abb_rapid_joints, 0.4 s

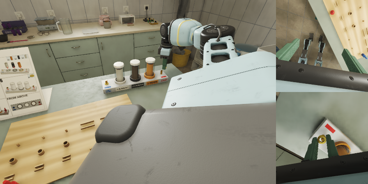R joints 81 99 -71 53 102 -83 133, 230 -824 92, -1 0 -100, -3 100 0, 22. L joints 126 3 -67 84 -80 114 -94, 431 -34 318, 0 0 -100, 0 -100 0, 110. Torso joints 431. Base. Head -70 40. Camera 130 -80 500, 26 -72 -64, -94 -34 0
T_ROB_R: MoveAbsJ [81.2,99.0,-71.2,53.1,101.6,-82.7,132.6], vmax, fine, tool0;
T_ROB_R: g_MoveTo 21.5;
T_ROB_L: MoveAbsJ [125.7,2.8,-66.9,84.0,-79.8,114.4,-94.3], vmax, fine, tool0;
T_ROB_L: g_MoveTo 110.0;
Set_torso [430.6];
Set_base [0.0,0.0,0.0];
Set_head [-70.0,39.8];

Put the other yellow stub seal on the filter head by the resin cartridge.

T_ROB_R: MoveAbsJ [80.6,96.3,-71.4,51.0,101.4,-81.5,132.8], vmax, fine, tool0;
T_ROB_R: g_MoveTo 17.9;
Set_base [-0.1,0.1,0.0];
Set_head [-69.9,39.9];
